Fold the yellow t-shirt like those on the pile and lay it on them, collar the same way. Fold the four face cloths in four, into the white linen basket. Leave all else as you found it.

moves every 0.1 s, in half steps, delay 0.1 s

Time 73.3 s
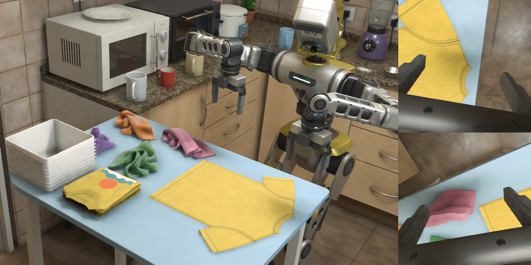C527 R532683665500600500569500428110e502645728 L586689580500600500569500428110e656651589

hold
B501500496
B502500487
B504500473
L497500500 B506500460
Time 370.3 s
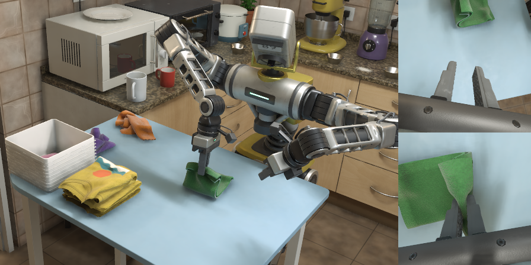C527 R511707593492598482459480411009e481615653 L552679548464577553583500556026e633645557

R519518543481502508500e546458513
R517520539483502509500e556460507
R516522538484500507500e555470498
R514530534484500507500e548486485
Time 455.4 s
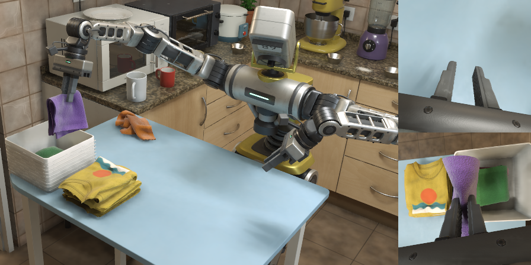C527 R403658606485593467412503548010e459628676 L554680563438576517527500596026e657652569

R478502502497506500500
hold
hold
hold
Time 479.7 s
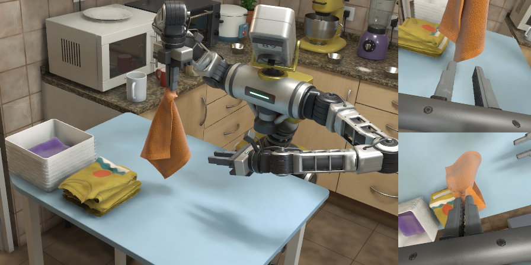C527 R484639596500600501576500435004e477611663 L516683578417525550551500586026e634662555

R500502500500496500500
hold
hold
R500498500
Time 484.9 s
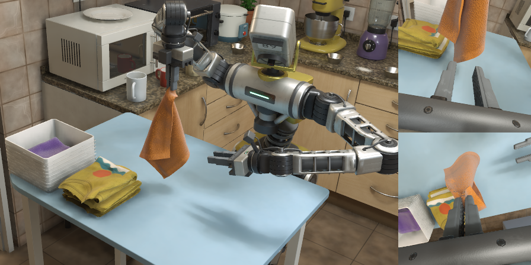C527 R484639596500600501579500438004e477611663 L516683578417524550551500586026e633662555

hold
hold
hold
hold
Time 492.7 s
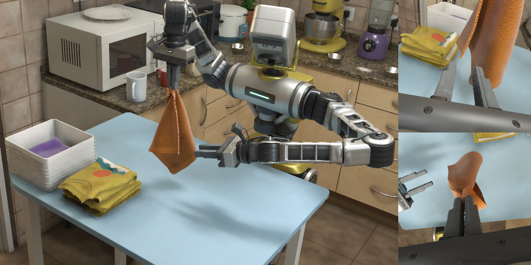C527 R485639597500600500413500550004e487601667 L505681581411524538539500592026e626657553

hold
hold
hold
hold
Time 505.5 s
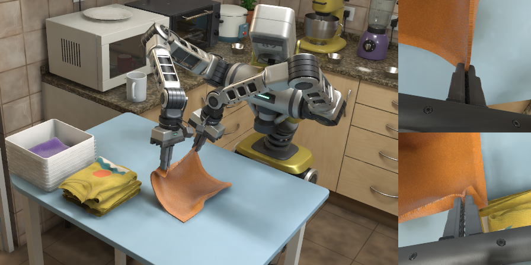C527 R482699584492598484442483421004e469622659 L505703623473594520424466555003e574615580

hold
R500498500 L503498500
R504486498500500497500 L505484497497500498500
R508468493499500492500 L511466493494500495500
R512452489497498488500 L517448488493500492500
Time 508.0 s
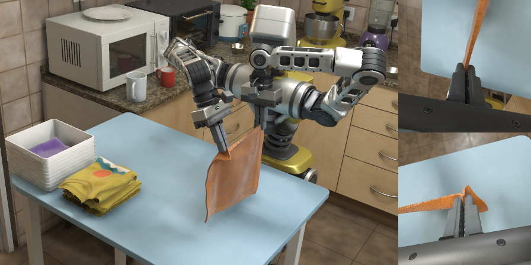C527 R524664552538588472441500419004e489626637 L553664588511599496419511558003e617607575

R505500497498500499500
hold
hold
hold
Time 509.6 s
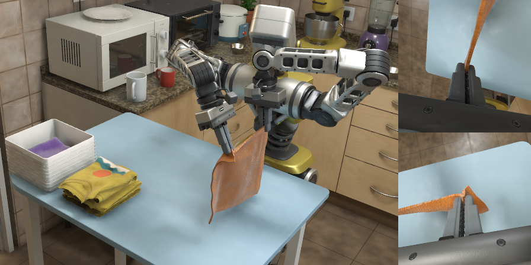C527 R526663550539587471441500419004e491627636 L555664587513599494420513558003e618607575

hold
hold
hold
hold
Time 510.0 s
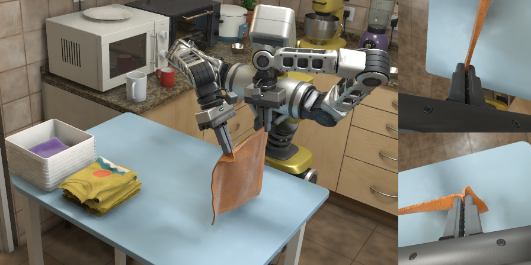C527 R526663550539587471441500419004e491627636 L555664587513599494420513558003e618607575

hold
hold
hold
hold
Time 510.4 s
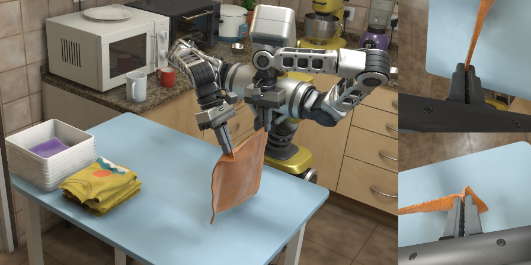C527 R526663550539587471441500419004e491627636 L555664587513599494420513558003e618607575

hold
hold
hold
hold
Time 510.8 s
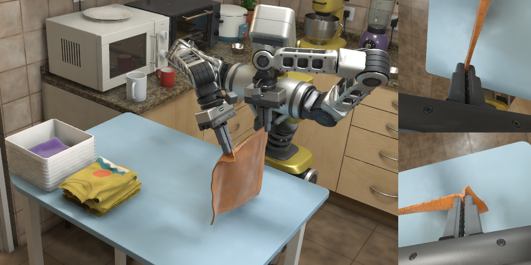C527 R526663550539587471441500419004e491627636 L555664587513599494420513558003e618607575

hold
hold
hold
hold
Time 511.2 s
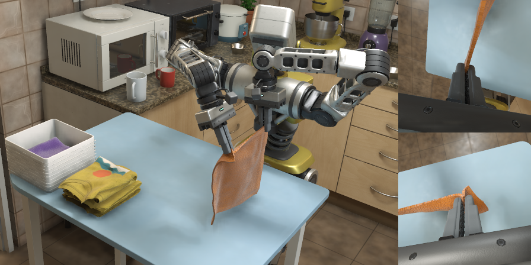C527 R526663550539587471441500419004e491627636 L555664587513599494420513558003e618607575

hold
hold
hold
hold
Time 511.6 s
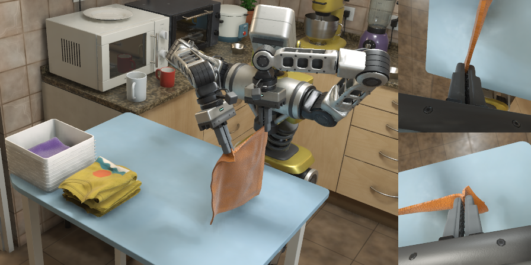C527 R526663550539587471441500419004e491627636 L555664587513599494420513558003e618607575

hold
hold
R496514505 L498500503502498494500
R493530509e481500511 L491502508503498490500
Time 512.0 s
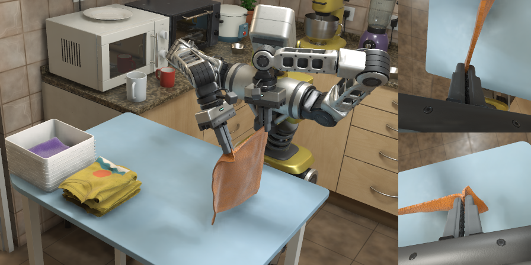C527 R526663550539587471441500419004e491627636 L555664587513599494420513558003e618607575

R482538519e471498517 L480504515504498488500
R474532526502500501500 L471506520505498491500
R465526534500500503500 L461510530
R456520539501502506500 L454514535501500498500e445488517
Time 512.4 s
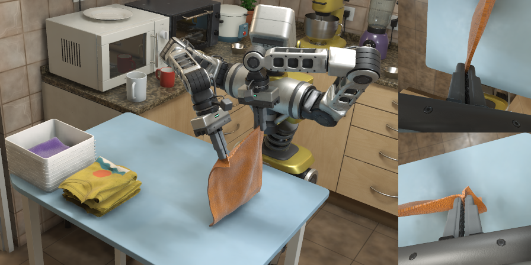C527 R523670554539588472441500419004e485626640 L551664590520598498420517557003e611606576

R450518540501502506500 L450516537
R450518537502502507500 L450516537502500504500
R453522534501502508500 L454522535504500508500
R457524532502502510500 L455526533504500511500
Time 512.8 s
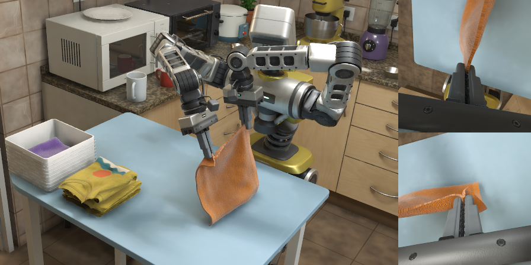C527 R513674562535589471440497420004e476625648 L541668597519598499420517558003e599604579

R459526532502500510500 L455528533506500512500
R461526530502500510500 L457530532507500513500
R460528527504502511500 L461534530506500515500
R464528525506502512500e493492518 L462536528507500516500
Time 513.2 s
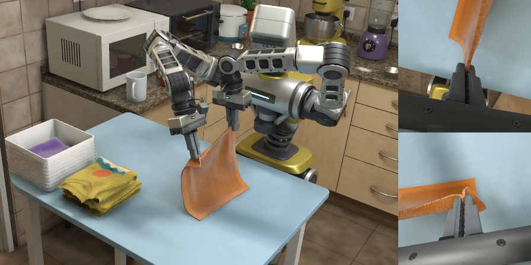C527 R504680569528592472440494420004e471625654 L531674604511599503419507558003e592606579

R467530525506502512500e495492516 L462540528507500516500
R467532522504500511500e493494515 L463542527507500516500
R467532522504500514500e493496512 L465542528506500518500
R468530523504502514500e494498511 L466542527506500518500
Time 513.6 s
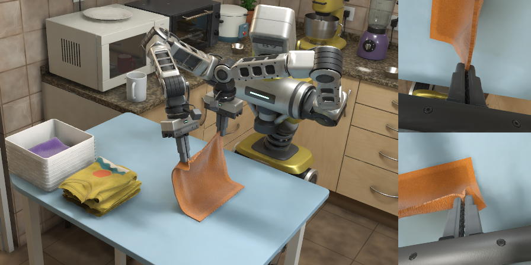C527 R496686574520595475439492421004e469624657 L523682610500600508419495558003e587608578

R470528522504502514500e497496510 L464542525506500518500
R470528522504500514500 L464544525506500518500
R471526520506500515500 L463542527506498518500
R471526520506500515500 L465542528506498518500
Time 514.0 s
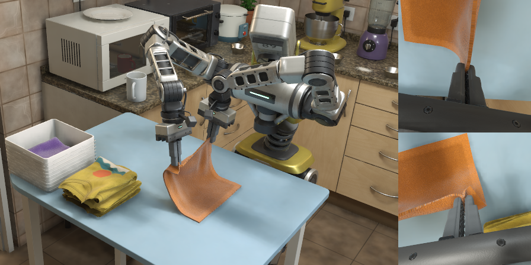C527 R490693579510597478440488421004e468623659 L516691616488599512420483558003e582611578

R471524520506500518500 L465540528507500516500
R472522519506502518500 L466538527509500515500
R479516514505502517500 L471530520508500512500
R484510510503500512500 L480522515505500509500
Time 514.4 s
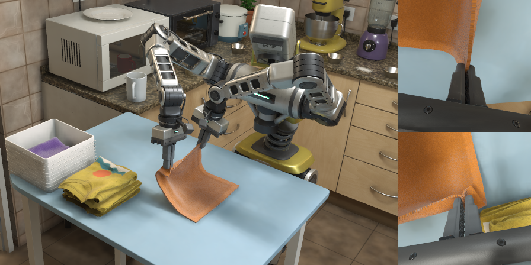C527 R484698583498598482441485421004e469622660 L508700622477596517422471556003e576614579

R493504505502500507500 L491510508503500505500
hold
R498500499
L500500500
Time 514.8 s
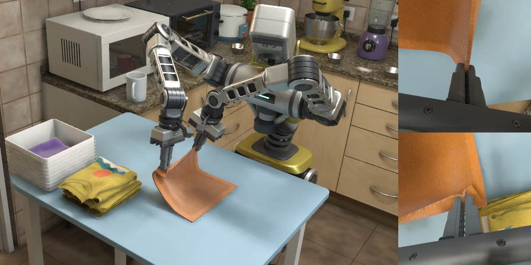C527 R482699584493598484442483421004e470621659 L506703624473594520424466555003e574615579

hold
R503500500 L500500500
R511498493499498502500 L508496493502500501500
R520496485498498503500 L518492487503500502500
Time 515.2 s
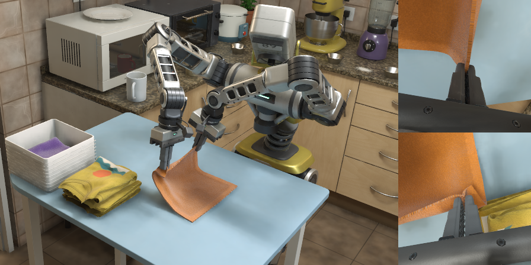C527 R482699584493598484441483421004e470621659 L506703624473594520424467555003e574615579

R529496477495500503500 L529492477503500505500
R534496473493500505500 L535494472503500505500
R537498470495500506500 L538496472503500505500
R537500470495500506500 L537500473503498505500e549496480
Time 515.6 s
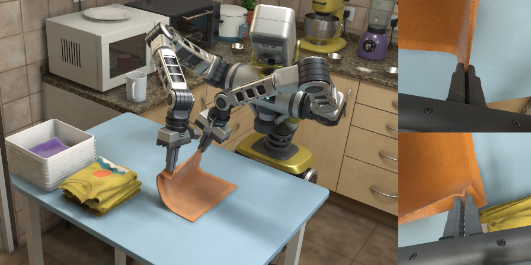C527 R487699580490598482442480421004e474620655 L511702620470593521425463554003e581615575

R537506470493500505500 L535506472503498505500e545498482
R535512472493498505500 L535512472503500505500
R537518473493498505500 L535518472503500505500
R534524473493500505500 L534522473503500505500
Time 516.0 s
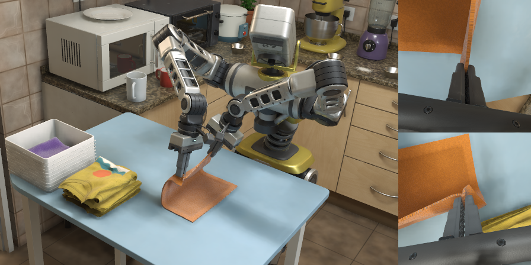C527 R495700574487597478444474422004e480620649 L519702614466591523426459553003e591615571

R534524473495500506500 L533524475505500504500
R534524473496500505500 L532524477505500504500
R534526473495500503500 L530524478503500505500
R533528475495500503500 L529524477
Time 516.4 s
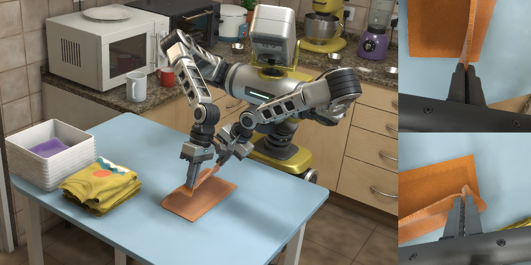C527 R502705568483595475445470422004e486622642 L526707608464589526427455552003e599618566

R527530478496498505500 L527526478502500504500e533526481
R522534482496500505500 L526528480503500505500e537540473
R517538485e510528478 L525534482e537548470
R513538490e497536482 L522536482503500502500e531548474
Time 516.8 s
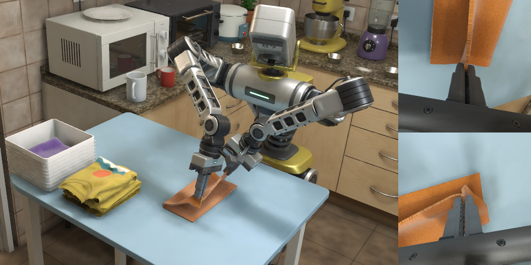C527 R508711564481594472446466423004e492625636 L532713604461588528429452551003e606624561

R507534495 L517530488e526540480
R505524497 L512520492e518530487
R503512500 L507510495
R500504500
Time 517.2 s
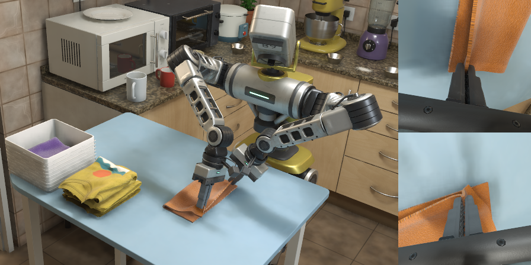C527 R510718562480594472446466423004e492631633 L536719601460587529429450550003e612632557

hold
hold
R493494497501500498520 L507490495500500503513e524512496
R486486492505500497538 L513478490500500503523e548522495
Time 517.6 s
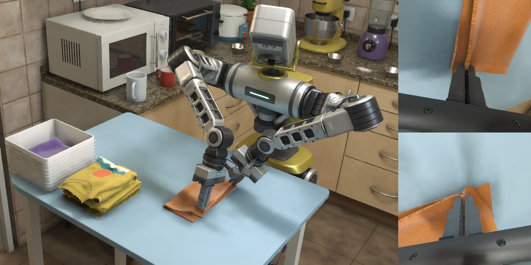C527 R510719562480594472446466423004e492631633 L536720600460587529429451550009e612633557

R486476489509500495500 L522464485500498500500e564530497
R488470490512500492505 L525456482498498496504e562516503
R485474493513502490500 L526452477492500494500
R483484496513502490504 L526452474489500491505
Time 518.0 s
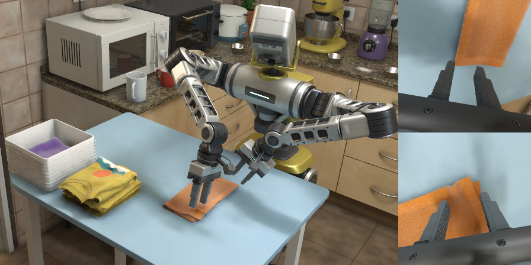C527 R507713560485597479444474421046e490633633 L541712597460588527428452550030e624637557

R480488499513500490500 L524452470488498490500
R480492502515500491500 L522454469486498489505
R479494504515500491500 L523456468486498489500
R481496505513500490500 L525458466488498490504
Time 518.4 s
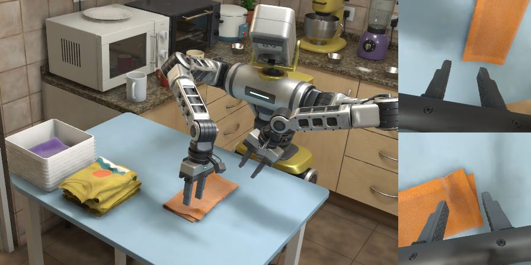C527 R503711560492599489442486420050e488637633 L546701591466592518425462554040e631633560

R482498506510500490500 L527460466489498491500
R485500506509500492500 L529462467489500491505
R486500504509500495500 L531464468491500493500
R488502506509500495500 L532466467491500493505
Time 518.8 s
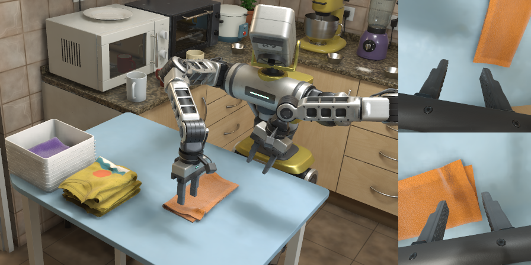C527 R499711561499600497442497419050e486640632 L552693583472596510422471556049e637631563

R488504506509500495500 L534466463492500491500
R486504504508500493500 L534468463492500491500e527498514
R488506506508500493500 L537470463492498491500e527500514
R489506507509500495508 L536472465492498491506e524502512
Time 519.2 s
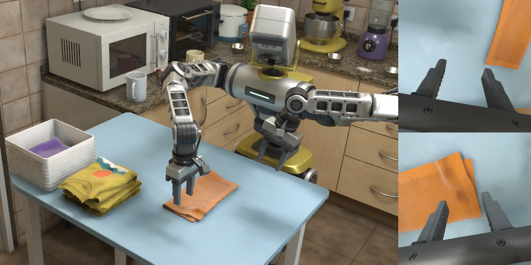C527 R497711562503600503442505419050e486643631 L559686576478597504421479557054e643631566

R491504505508500496500 L531478471494500495500e521508509
R495504503505500497500 L522486479495500496500
L512494489
R500502500
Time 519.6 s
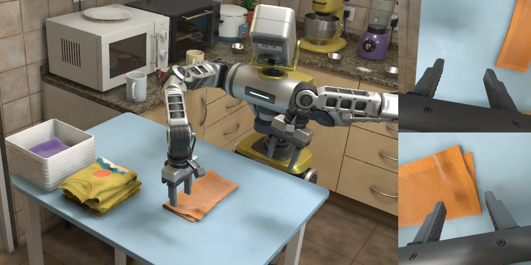C527 R495712564506599508442510419058e487646630 L565682570481598500420485558060e647633568

L500500500
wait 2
R500506500
R502512501
R503520502
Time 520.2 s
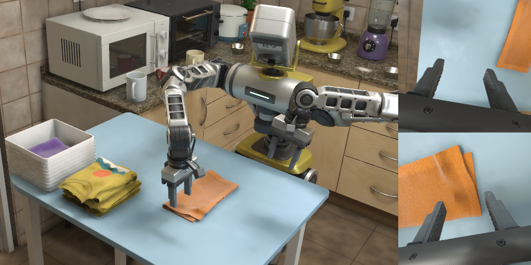C527 R495713563506599508442510419058e487647630 L565682570482598500420485557060e647633568

R503524502
R503526502
R503526502
R502520504
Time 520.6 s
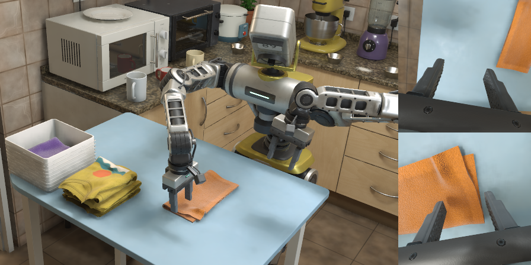C527 R496718564506599508442510419058e486649630 L565682570482598500420485557060e647633568

R500514503
R500508500
hold
hold
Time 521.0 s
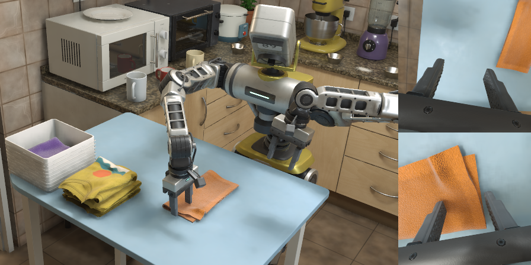C527 R496721564506599508442510419058e486650630 L565682570482598500420485557060e647633568

hold
R502500501
R502504501
R500508500
R499510502
R500508500
